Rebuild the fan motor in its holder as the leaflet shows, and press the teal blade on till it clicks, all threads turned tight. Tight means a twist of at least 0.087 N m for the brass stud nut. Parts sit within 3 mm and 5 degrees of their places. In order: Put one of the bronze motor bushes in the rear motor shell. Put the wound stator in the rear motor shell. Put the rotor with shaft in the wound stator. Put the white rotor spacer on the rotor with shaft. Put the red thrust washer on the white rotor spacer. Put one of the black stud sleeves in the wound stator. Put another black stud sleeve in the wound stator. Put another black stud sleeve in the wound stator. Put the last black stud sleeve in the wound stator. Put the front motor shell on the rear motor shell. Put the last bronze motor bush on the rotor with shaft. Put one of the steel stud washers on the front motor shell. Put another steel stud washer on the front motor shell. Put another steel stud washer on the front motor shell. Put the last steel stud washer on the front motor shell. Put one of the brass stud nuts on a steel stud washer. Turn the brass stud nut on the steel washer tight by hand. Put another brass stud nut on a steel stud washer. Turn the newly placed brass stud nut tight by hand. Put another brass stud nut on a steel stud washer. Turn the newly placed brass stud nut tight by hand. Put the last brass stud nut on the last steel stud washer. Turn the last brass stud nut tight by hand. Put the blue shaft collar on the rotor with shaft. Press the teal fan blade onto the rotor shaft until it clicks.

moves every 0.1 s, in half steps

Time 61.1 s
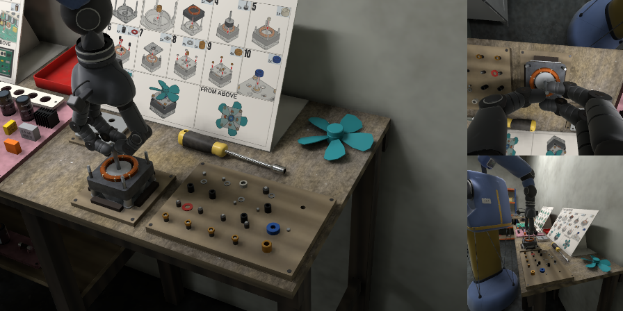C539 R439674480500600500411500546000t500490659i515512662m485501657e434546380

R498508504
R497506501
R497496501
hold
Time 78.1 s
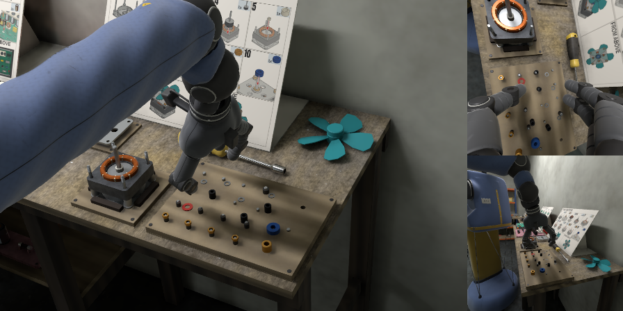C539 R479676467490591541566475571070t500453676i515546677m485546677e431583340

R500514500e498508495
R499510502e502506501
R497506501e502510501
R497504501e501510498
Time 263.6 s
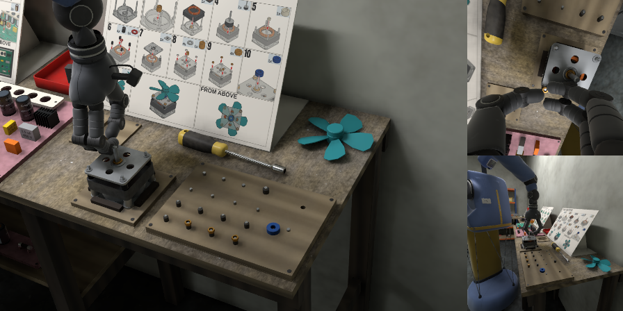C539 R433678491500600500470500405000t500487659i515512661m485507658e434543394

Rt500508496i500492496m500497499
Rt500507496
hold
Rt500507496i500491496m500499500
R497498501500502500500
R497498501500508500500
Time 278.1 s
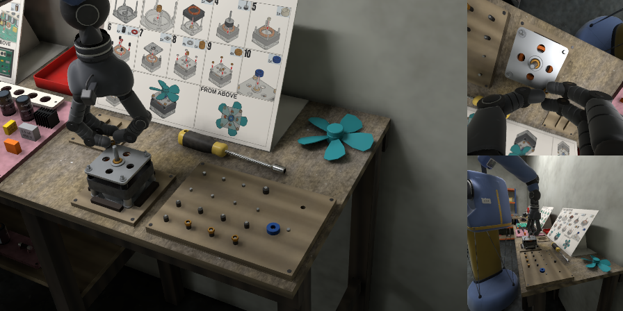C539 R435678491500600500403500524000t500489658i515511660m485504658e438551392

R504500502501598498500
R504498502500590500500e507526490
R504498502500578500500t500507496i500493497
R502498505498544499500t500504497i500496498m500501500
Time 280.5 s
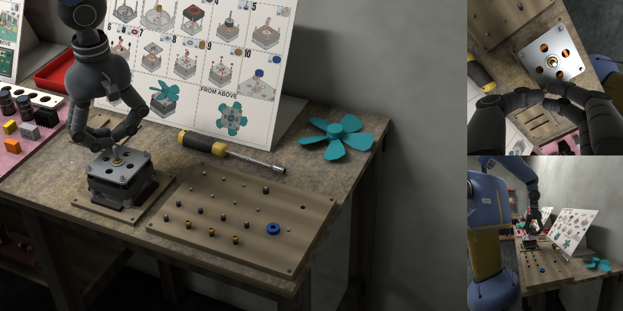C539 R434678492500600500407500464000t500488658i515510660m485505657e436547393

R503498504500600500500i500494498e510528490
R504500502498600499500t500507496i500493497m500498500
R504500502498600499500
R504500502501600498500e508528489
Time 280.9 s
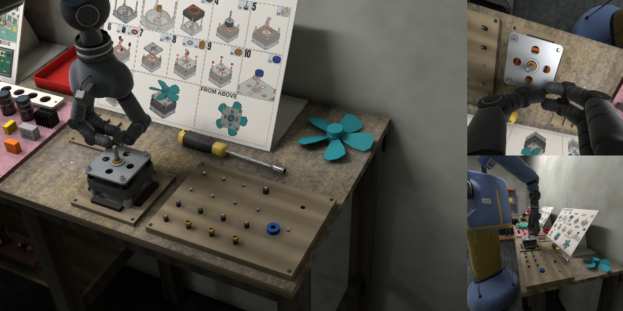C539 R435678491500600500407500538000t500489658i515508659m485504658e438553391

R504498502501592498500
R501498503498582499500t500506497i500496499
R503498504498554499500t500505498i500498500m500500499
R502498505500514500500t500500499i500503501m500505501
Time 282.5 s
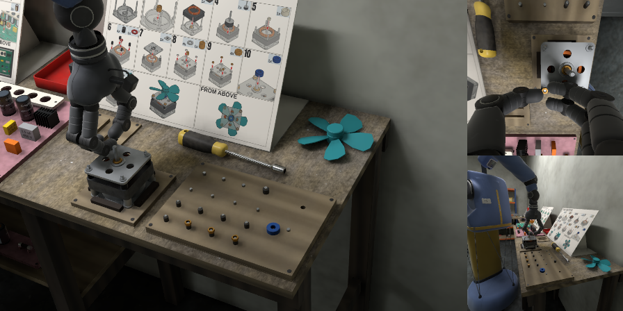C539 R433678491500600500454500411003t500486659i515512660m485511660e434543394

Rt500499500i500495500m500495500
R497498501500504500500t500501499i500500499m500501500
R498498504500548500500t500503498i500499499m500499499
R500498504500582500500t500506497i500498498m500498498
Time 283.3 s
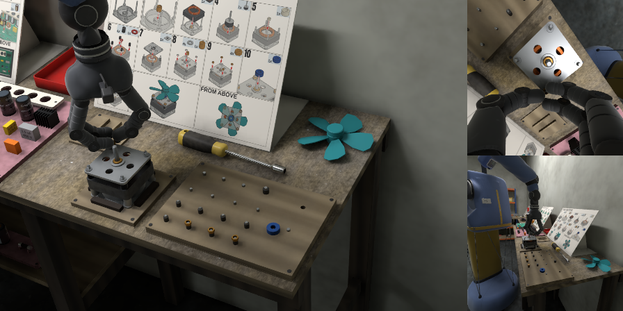C539 R435678492500600500402500479000t500488658i515510659m485505657e437548393

R503498504499598497500
R504498502500600500500t500506497m500499500e510528490
R504498502500600500500t500506497m500498500
R502500501498594499500t500506497i500496498
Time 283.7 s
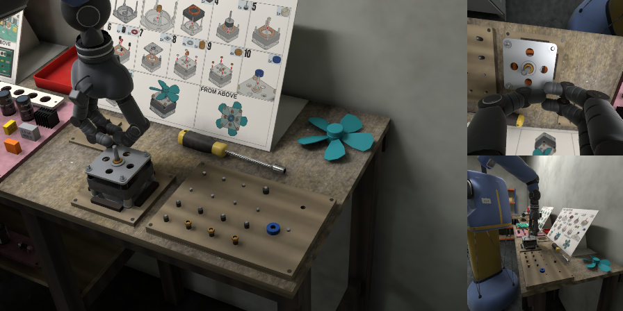C539 R436678491500600500414500551000t500490657i515506658m485504657e439553390

R501500503498584499500t500506497i500496499e507522490
R501498503501564498500
R502498505501532498500
Ri500496498m500498499
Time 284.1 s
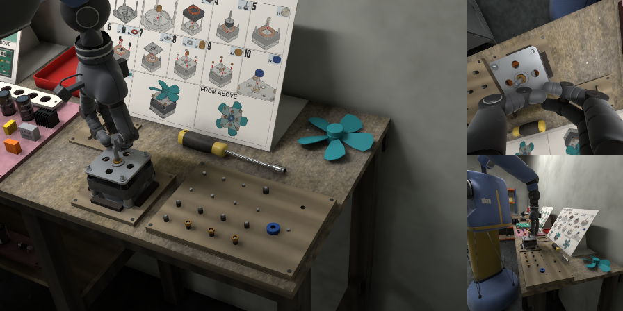C539 R436678490500600500438500579000t500490658i515506659m485504658e440557389

R501500507
hold
R501500507500496500500i500497499m500499500
R500500509500490500500t500501499i500502500m500503501
R499498511500468500500t500495500i500507501m500509502
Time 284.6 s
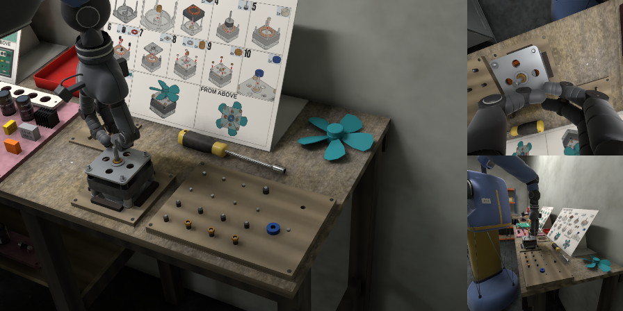C539 R436678491500600500434500575000t500490658i515505658m485505658e440557389

R499498511500434500500t500493501i500510502m500511502e496486511
R496498511500410500500i500511502e493478512
R494496511500400500500i500511503e492476514
R493496510500398500500e493478510
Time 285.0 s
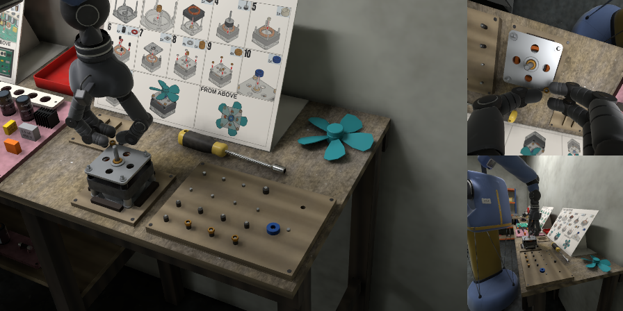C539 R435678492500600500402500519009t500484659i515516660m485515660e438552392

R492498502500398500500i500503501e493478505
R491498500502400501500i500499500
R492496498502402501500i500497500e490478506
R492498498500402500500e490476506
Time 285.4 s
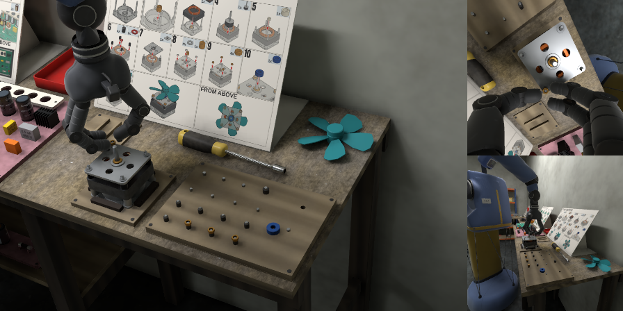C539 R434678492500600500415500447010t500483659i515516660m485515660e436547393

R494496499500402500500t500503500i500498500m500498500e490476506
R494498499500410500500t500505500i500495500m500495500
R495498497500422500500i500495500
R496498498500454500500t500504500i500495500m500495500
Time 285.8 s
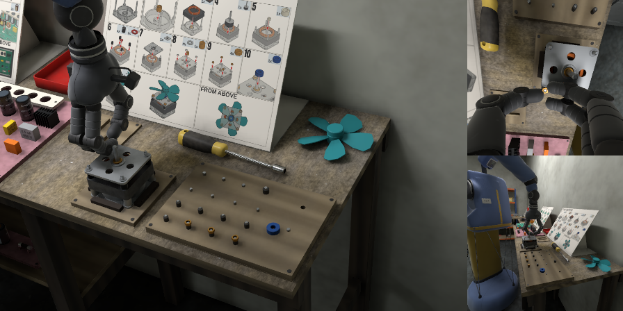C539 R433678491500600500458500409003t500486659i515512660m485512660e434542395

R497498501500494500500t500499500i500495500m500495500
R499498502500542500500t500501498i500499499m500500499e505512496
R500498504500580500500t500504497i500498498m500499499
R502500505500596500500t500507496i500496497m500498498e511528492
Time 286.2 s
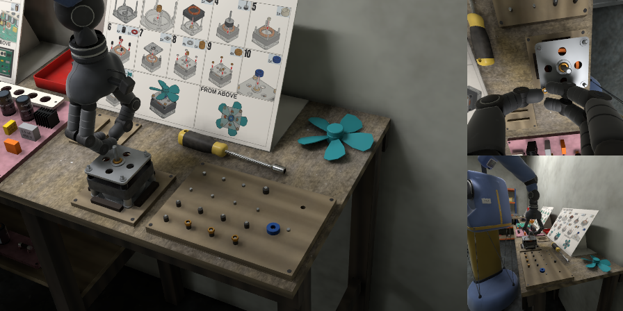C539 R433678491500600500431500428000t500487658i515510660m485509659e435544394

R503500506500598500500t500507496i500496497m500497498
R503498506498600499500t500507496i500495497m500496498
R503498504498600499500t500507496i500494497e512526491
R503498504500600500500
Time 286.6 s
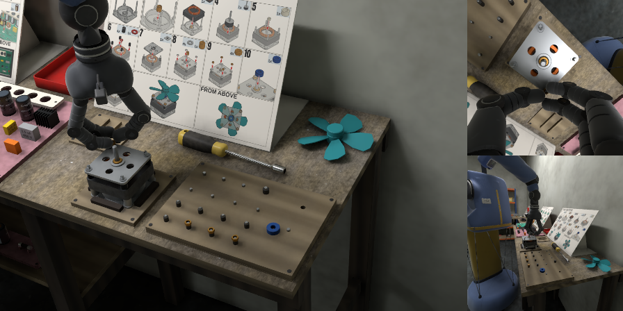C539 R435678492500600500400500494000t500489658i515510660m485505657e437549392

R504498502501598498500
R504498502499598497500i500493497m500499500e509526491
R504500502498596499500
R503498504500588500500e507524495
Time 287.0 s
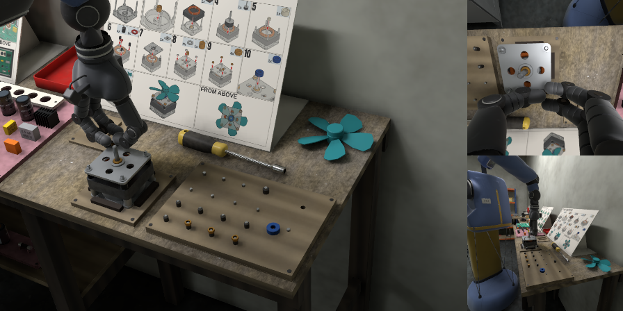C539 R436678491500600500416500555000t500490658i515508659m485505657e439555390

R503498504500568500500
R502500505500530500500t500502498i500499499m500503501
R501498507500488500500t500497500i500504501m500508502
R500498509500444500500t500494501i500507501m500510502e496488507
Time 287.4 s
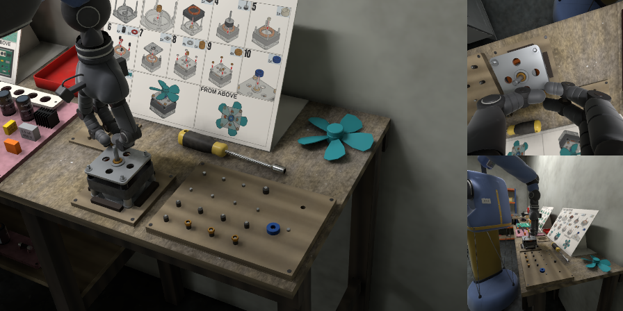C539 R436678491500600500428500570000t500488657i515508658m485509659e440557389

R497498510500412500500i500508502m500508502e493478512
R494498511500400500500i500509502e493476512
R493496510500400500500i500508503e493478512
R492496502500400500500i500504501e493478505
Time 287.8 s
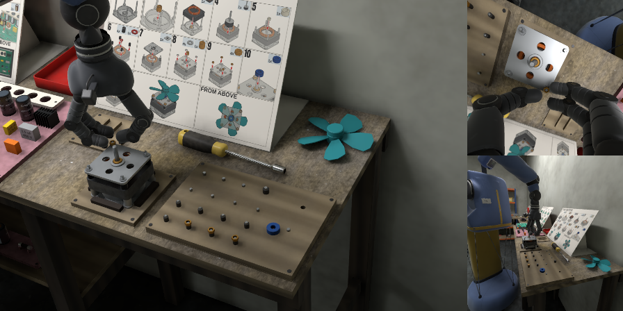C539 R435678492500600500400500504010t500484658i515517660m485515660e438551393

R491498500502398501500i500499500
R492498498502400501500e490478501
R492498498500402500500e489474503
R494496499500400500500t500501500m500499500e490476506
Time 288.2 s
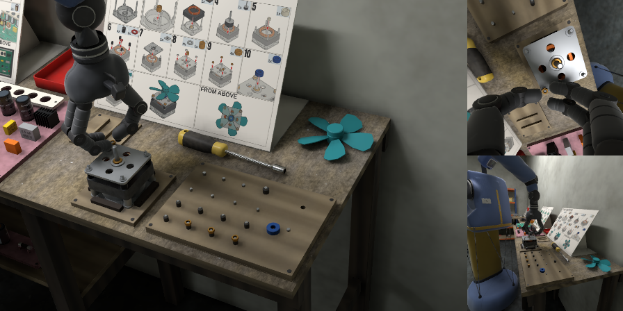C539 R433678492500600500424500435009t500483659i515516660m485515660e436546394

R494496499500408500500t500505500i500495500m500495500
R495498497500418500500i500495500
R496498498500448500500t500504500i500495500m500495500
R497498501500488500500t500499500i500495500m500495500
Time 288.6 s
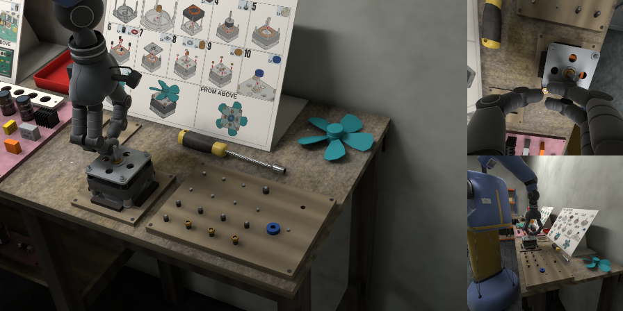C539 R433678491500600500463500407002t500486659i515511660m485510660e434542395

R497498501500532500500t500501499i500499500m500500499e503508495
R500498504500572500500t500503498i500498499m500499499
R502500505500594500500t500506496i500497497m500498498e511526492
R503500506500600500500t500507496i500496497m500496498
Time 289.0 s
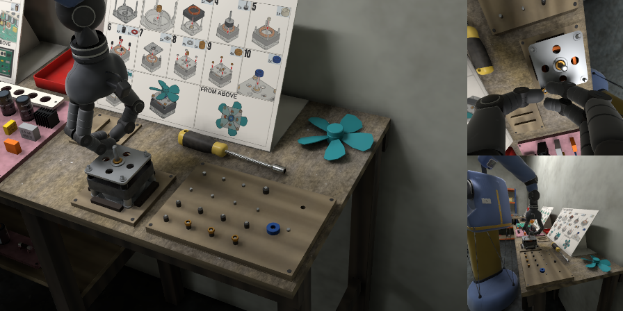C539 R434678492500600500421500439000t500487658i515510660m485508659e435545394

R503498506498600499500
R503498504498598499500t500507496i500495497m500497498e512528491
R503498504498598499500i500494497m500498499
R504498502499600497500e510528490
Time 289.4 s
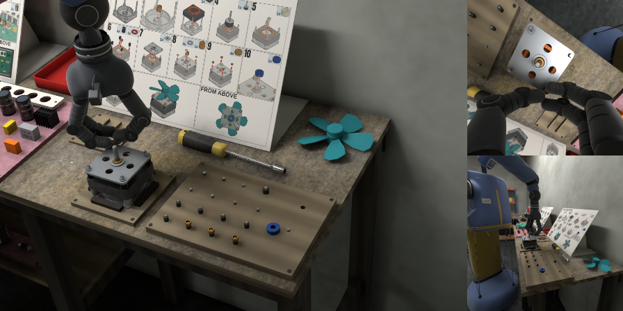C539 R435678492500600500400500509000t500489658i515510660m485504657e438551392

R504498502501600498500
R504498502500598500500t500506497m500499500e508526489
R502500501500588500500
R503498504498572499500
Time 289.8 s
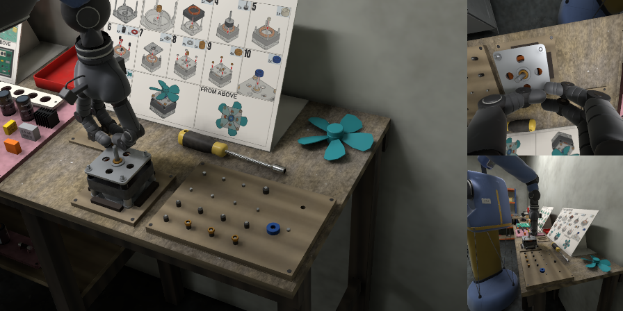C539 R436678491500600500428500570000t500490657i515507658m485504657e439555389

R502498505t500502499i500499500m500502501
R501498507500496500500t500497500i500504501m500507502
R500498509501452498500t500493501i500508502m500510503e497488505
R497498510500418500500i500509502m500509502e494478511
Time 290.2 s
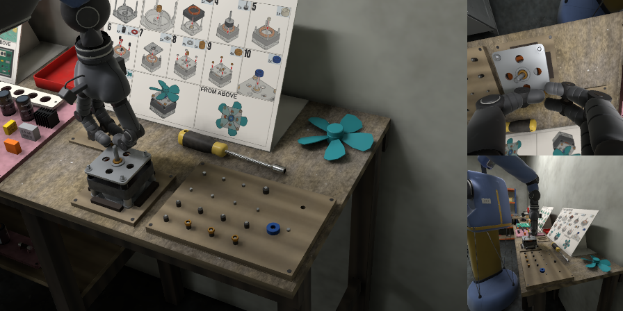C539 R436678491500600500420500560002t500486658i515509658m485511659e439556390

R495498509500402500500i500509502e493478512
R493498508500398500500i500507502e493480508
R491496504500398500500e492478507
R491496500502400501500i500500501e491478504
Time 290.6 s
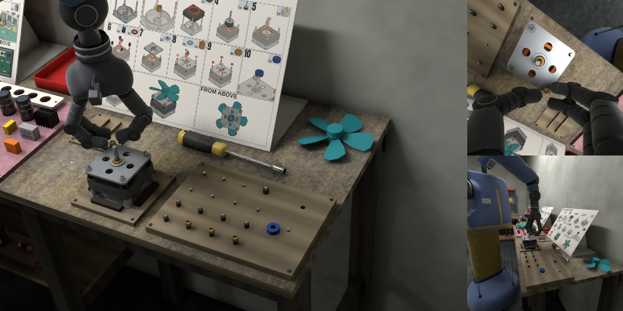C539 R434679492500600500401500489010t500484658i515518660m485515660e438550393

R491496500502400501500i500498500e491478504
R492498498500400500500e491478504
R492500498500402500500e490480506
R495496497500406500500t500505500i500494499m500495500e491480504
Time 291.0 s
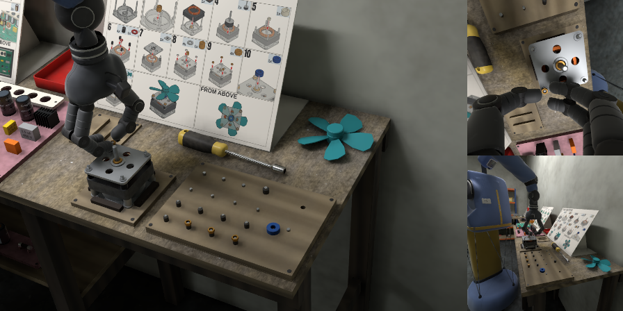C539 R433679491500600500428500431009t500483658i515516660m485515660e435545394

R495496497500416500500
R496498498500440500500i500495500m500495500
R496500500500480500500t500499500i500495500m500495500
R497498501500524500500t500500499i500501500m500500499e502508496
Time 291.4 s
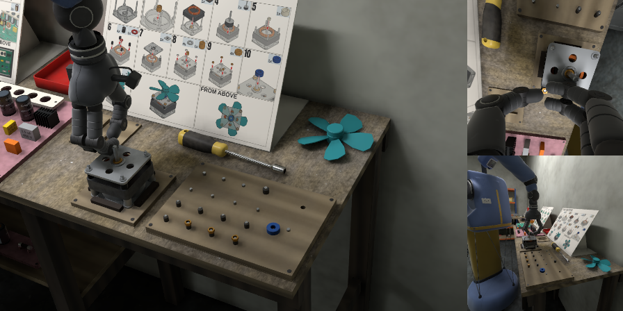C539 R433678491500600500461500408002t500485659i515510660m485509660e434542395

R500498504500564500500t500503498i500499499m500499499
R502498505500590500500t500506497i500497498m500498498e511526492
R503500506500598500500t500507496i500495497m500496498
R504500505498600499500
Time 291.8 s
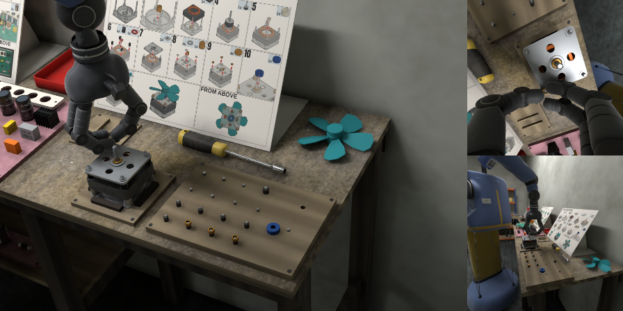C539 R434678492500600500413500451000t500487658i515510659m485507658e436546393

R503498504498600499500t500507497i500495498m500497499e512528495
R503498504500600500500i500495498
R503498504500600500500t500506497i500495498m500498500e510526490
R502500501500598500500t500506497i500495498m500498500
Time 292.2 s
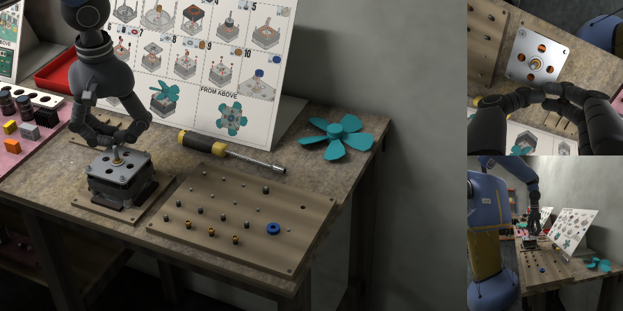C539 R435678491500600500401500515000t500490658i515506658m485505658e438552391

R501500503498598499500t500506497i500496499
R502500501498590499500m500498499e508524493
R501498503499578497500t500506497m500498499
R500500504501550498500
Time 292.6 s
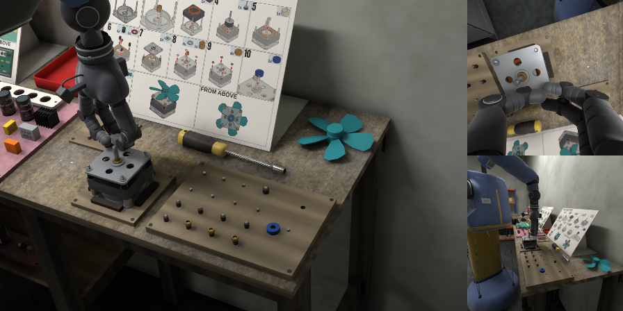C539 R436678490500600500435500576000t500490658i515505658m485504658e440556389

R502500505500520500500i500497499
hold
hold
R501498507500492500500
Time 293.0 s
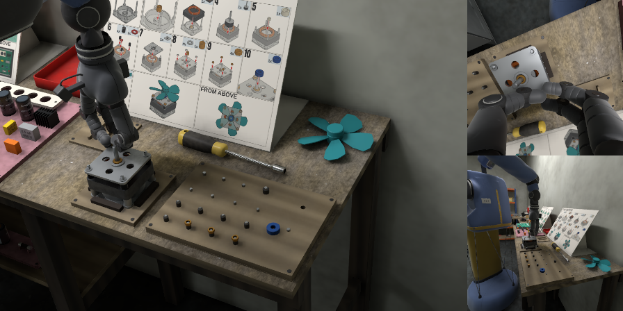C539 R436678490500600500438500579000t500490658i515505658m485504658e440557389

R500498509500480500500t500502498i500501500m500503500
R499498511500448500500t500496500i500507501m500508502e496488507
R496498511500416500500t500493501i500510502m500511503e494480511
R494498511502402501500t500493501i500511503m500509502e493478510
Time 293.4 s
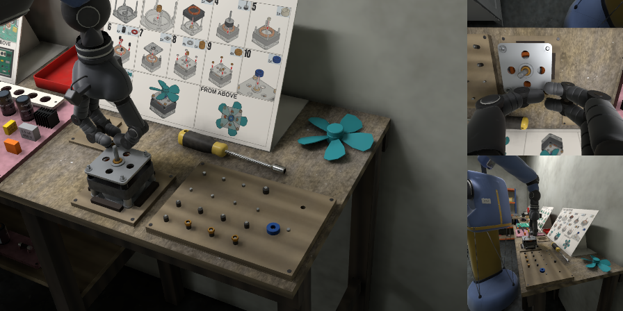C539 R435679491500600500410500544002t500486658i515509658m485512660e439555391

R493496510502400501500t500496501i500511503m500505501e493478510
R492496507500398500500i500510503e493478510
R491498504500398500500i500504501e493478510
R491498500502400501500i500499500e491478504
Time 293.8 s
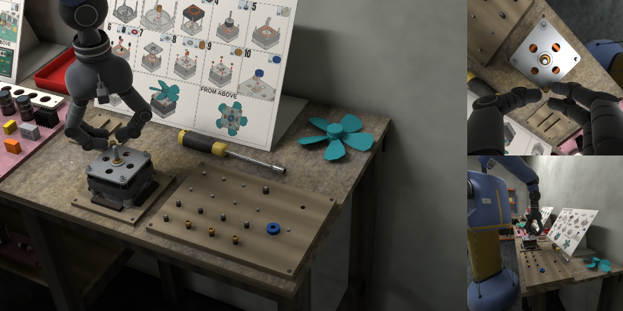C539 R434679492500600500404500470011t500483659i515518660m485515660e437549393

R493496496502400501500i500497500e490478501
R492498498500402500500e491480504
R494498499500406500500t500505500i500495500m500495500e491480504
R494498499500416500500i500495500
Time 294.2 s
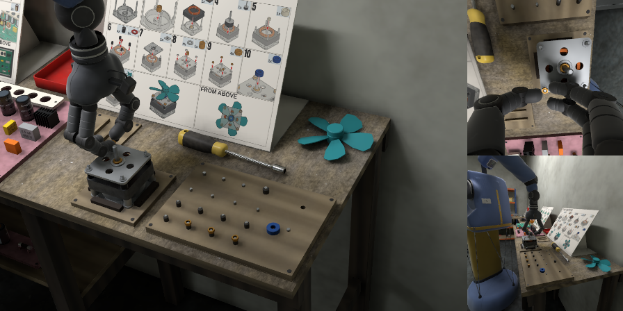C539 R433679491500600500447500415005t500485659i515514660m485513660e435544395

R496496498500440500500i500495500m500495500
R498498499500478500500t500499500i500495500m500495500
R499498502500522500500t500501499i500499500m500499500
R500498504500566500500t500503497i500498498m500499498e508518493
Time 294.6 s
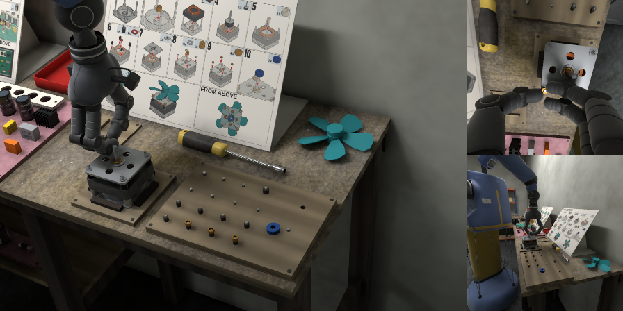C539 R433678491500600500451500413001t500486659i515510661m485509660e434543395

R502498505500592500500t500506496i500497497m500498497
R502498505500598500500t500507495i500496496m500496497
R502500505498600499500t500507496e513528493
R504498505498600499500i500495497
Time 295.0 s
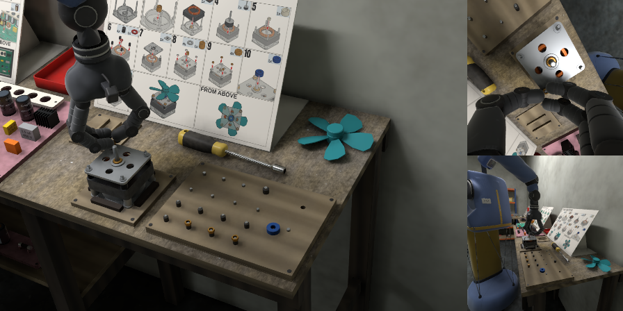C539 R434679492500600500405500469000t500488658i515510659m485505657e437548393

R503498504499598497500e510526490
R504498502499598497500t500506497i500494498m500499500
R504498502500598500500e509526491
R504498502500598500500t500506497m500499500
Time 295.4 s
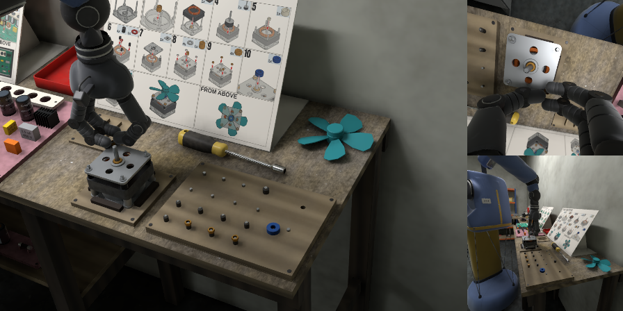C539 R436678491500600500409500541000t500489657i515510659m485505657e439553391

R504498502498590499500
R503500504498578499500i500495498m500498500
R502500505500546500500t500503498i500497499m500500501e503512495
R501500507501506498500t500499500i500502500m500506502
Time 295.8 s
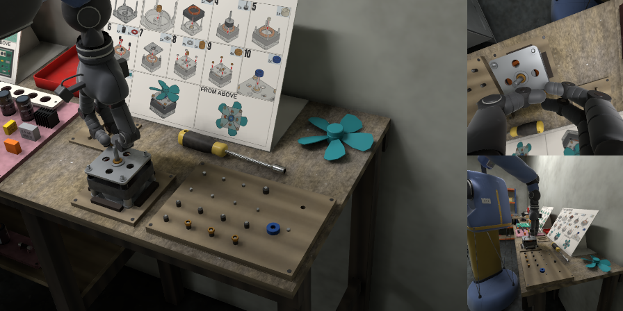C539 R436678491499600500436500577000t500490658i515508659m485504658e440557389

R500500509501460498500t500495501i500506501m500510502
R497498510500422500500t500494501i500507501m500510502
R495498509500402500500i500508502e494480511
R493498508500398500500i500507503e492474511
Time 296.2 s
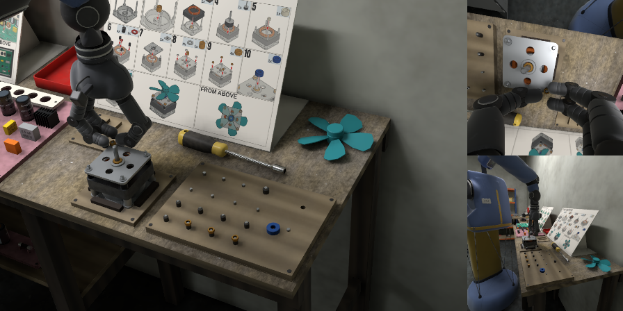C539 R435679492500600500405500530008t500484659i515515659m485515660e439554391

R493496505500398500500i500504502e492476507
R491496500500400500500i500500501e491476504
R491496500502402501500i500499500e491478504
R492498498499402502500i500498499e493480505
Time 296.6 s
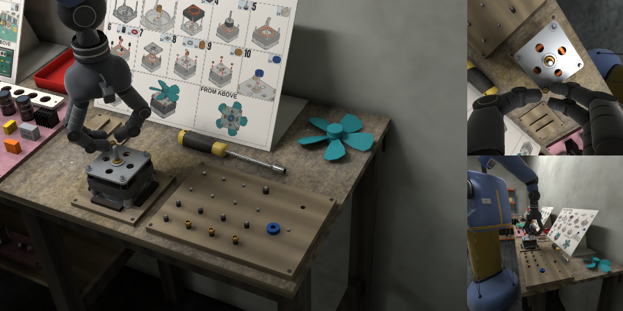C539 R434679492500600500406500465010t500483659i515516661m485515660e437548393

R494498499500402500500e492482507
R494498499500404500500t500505500i500494499m500495500
R495496497502414501500i500495500e490480501
R495498497502434501500i500495500m500495500
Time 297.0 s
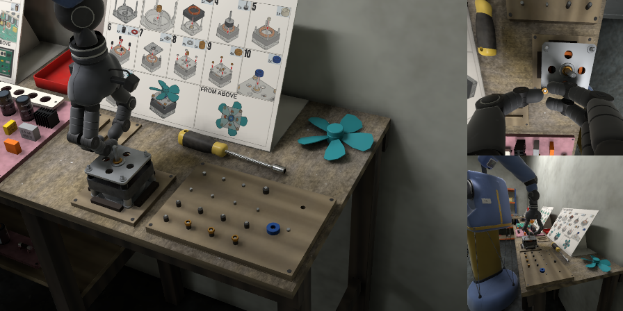C539 R433679491500600500451500413004t500486659i515512660m485512660e434543395

R496498500500470500500t500499500i500495500m500495500
R497498501500512500500t500501499i500500499m500499500
R500498504500558500500t500503497i500499498m500499498
R502498505498588499500t500504497i500499498
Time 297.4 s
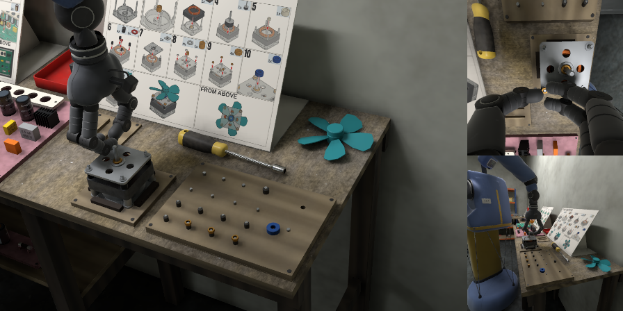C539 R433678491500600500446500416001t500486659i515510659m485509660e435544394

R502500505498598499500t500506497i500497499m500498498e512526495
R502500505498598499500i500496499
R503498504500600500500m500497500
R504500502500600500500t500505497e510528490
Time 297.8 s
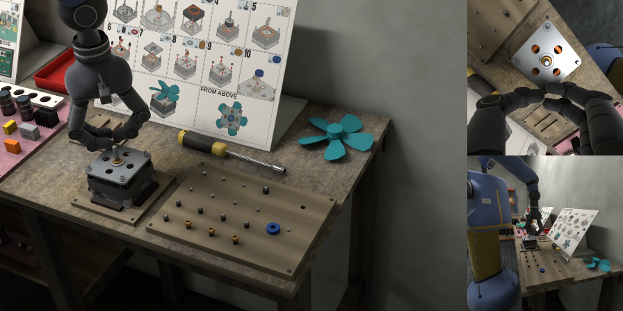C539 R434678492500600500401500483000t500488658i515510660m485507658e437549392

R505500503498598499500t500506497i500495498m500498500
R504498502498600499500t500506497i500494498m500498499
R504498502501600498500t500506497i500494497m500498499e509530487
R504500502501592498500t500507497m500498499
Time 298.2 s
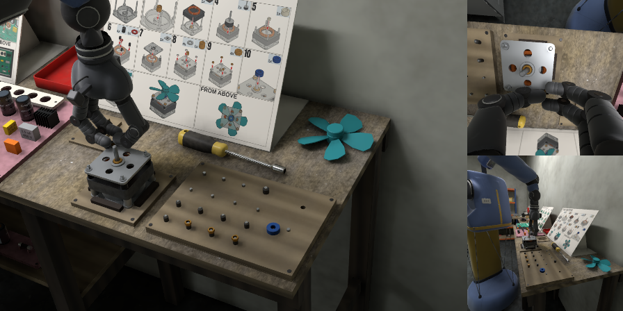C539 R436678491500600500416500554000t500490658i515508659m485505658e439554390

R503500504498582499500m500498499
R501500503498552499500t500504497i500497499m500499500
R501500507500512500500t500499499i500502501m500504501
R498500508500468500500t500495500i500507502m500509502e498492504
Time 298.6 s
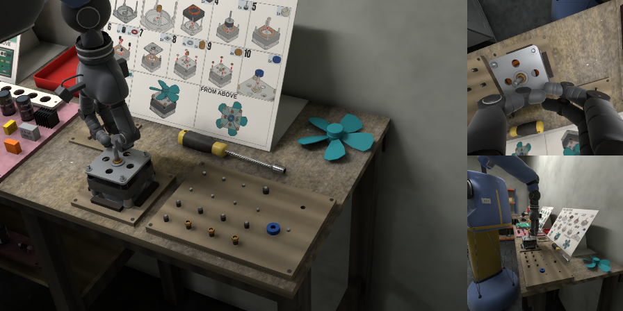C539 R436679491500600500435500576000t500490658i515506658m485505658e440557389

R497498510500428500500t500494501i500509502m500510502e495484509
R495498509500406500500t500494501i500510503e493478510
R495498509502398501500t500497501i500509503e493478510
R493496505500398500500e493478508
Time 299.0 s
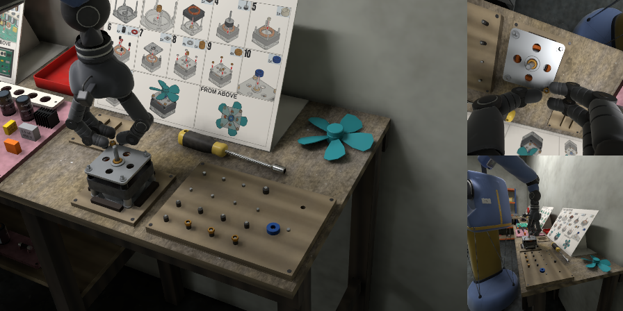C539 R435679492500600500401500515009t500483659i515516660m485515660e438553392

R490496501500400500500i500501500e493478505
R491498500502402501500i500498500e490478501
R492498498502402501500e489478503
R492498498500400500500e491480504
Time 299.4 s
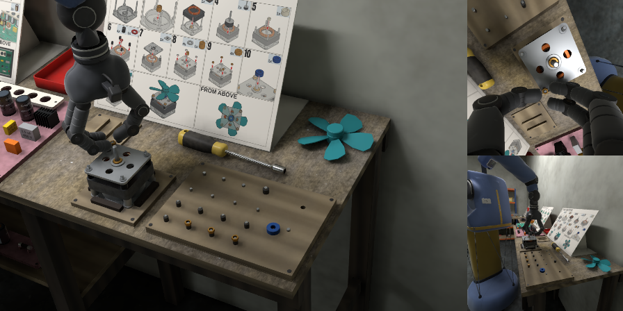C539 R433679491500600500417500444009t500483659i515515660m485515660e436547393

R494498499500404500500t500504500i500496500m500496500e493480505
R494496499500412500500t500505500i500495500m500495500
R495496497500426500500t500505500i500495500m500495500
Rt500500499i500494500m500495500
